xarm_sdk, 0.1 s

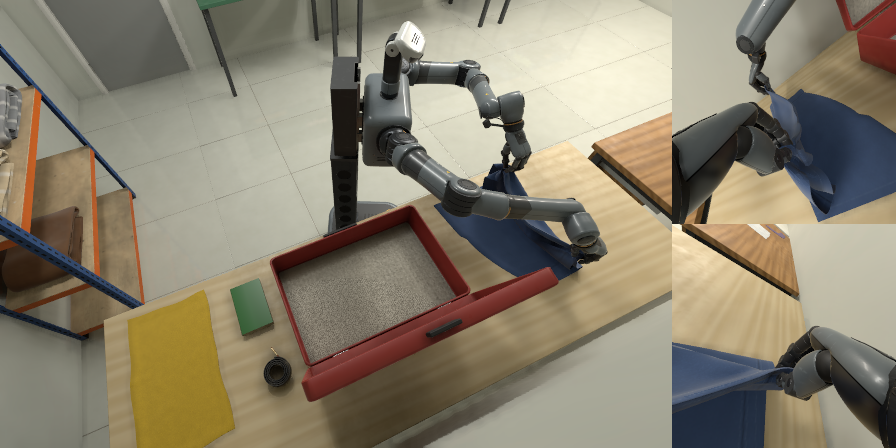R 685 -491 136, -1 0 -100, 100 8 -1, 0, tips 16 43 122, 24 57 125, 6 57 124, -13 52 121. L 485 -188 225, 0 0 -100, -51 86 -1, 0, tips 18 -45 120, 25 -60 125, 6 -59 125, -13 -53 121. Base. Camera -50 -1046 1172, -6 53 -85, 100 6 -4
right.set_servo_cartesian([684.6, -490.8, 135.6, -179.5, -0.2, 94.5])
right.set_gripper_position(0)
right.move_thumb(16.4, 42.9, 121.5)
right.move_index(24.4, 57.5, 124.6)
right.move_middle(5.6, 57.1, 123.6)
right.move_ring(-13.0, 52.1, 121.1)
left.set_servo_cartesian([485.5, -188.3, 225.3, -179.7, 0.1, -149.3])
left.set_gripper_position(0)
left.move_thumb(17.8, -45.1, 120.5)
left.move_index(24.7, -59.9, 124.9)
left.move_middle(5.6, -59.2, 124.8)
left.move_ring(-13.1, -53.0, 121.1)
base.move(0.0, 0.0, 0.0)

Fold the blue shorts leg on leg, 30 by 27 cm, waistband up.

right.set_servo_cartesian([685.0, -492.4, 136.3, -179.5, -0.3, 95.5])
right.move_thumb(20.6, 68.6, 108.4)
right.move_index(22.5, 38.7, 116.4)
right.move_middle(5.6, 48.3, 119.7)
right.move_ring(-13.1, 52.0, 121.1)
left.set_servo_cartesian([474.7, -192.4, 217.1, -179.7, 0.1, -149.4])
left.move_thumb(20.8, -68.0, 108.4)
left.move_index(22.7, -40.6, 116.7)
left.move_middle(5.6, -48.5, 119.7)
left.move_ring(-13.2, -53.3, 121.0)
